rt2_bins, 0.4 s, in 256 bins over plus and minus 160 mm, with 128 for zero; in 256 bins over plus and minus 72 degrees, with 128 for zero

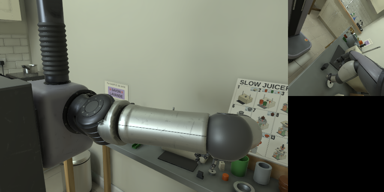R 407 -311 897, 0 0 -100, 3 100 0, 22, tips 13 16 104, 12 63 105, 5 37 63, -9 34 56. Base. Camera -231 -524 1331, 76 59 -28, 62 -78 2

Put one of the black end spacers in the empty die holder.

0 123 136 109 128 128 128 217 128 132 128 129 124 128 128 128 127 128 128 128 128 128 128
